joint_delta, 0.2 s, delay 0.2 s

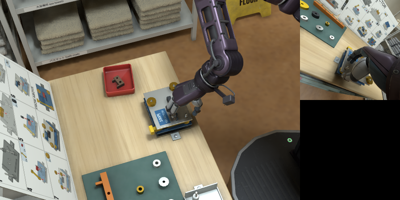R joints 120 28 -123 123 65 -71 112, 473 -64 911, 0 0 -100, 98 -21 0, 38, tips 13 14 104, 20 65 105, 5 64 105, -8 33 54, -18 33 48. Torso joints 568. Base. Camera 766 552 1923, -18 -56 -81, -94 34 -3

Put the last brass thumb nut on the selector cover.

R506573485515460644277501t500500500i500500500m500500500r500500500l500500502
